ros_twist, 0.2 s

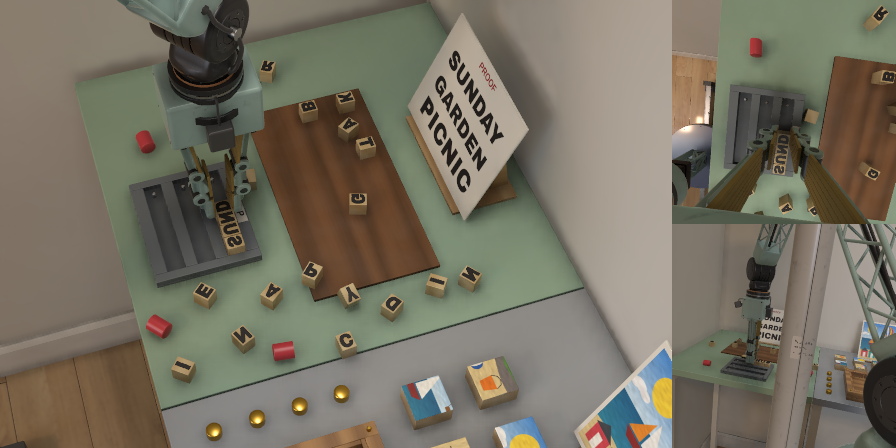R 568 424 44, 0 0 -100, 100 -2 0, 23. Camera 397 -495 1274, 20 55 -81, 94 -33 1

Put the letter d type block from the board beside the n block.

twist: {linear: {x: -0.001, y: -0.001, z: -0.001}, angular: {x: 0.02, y: 0.01, z: 0.00}}
gripper: {position: 0.038}
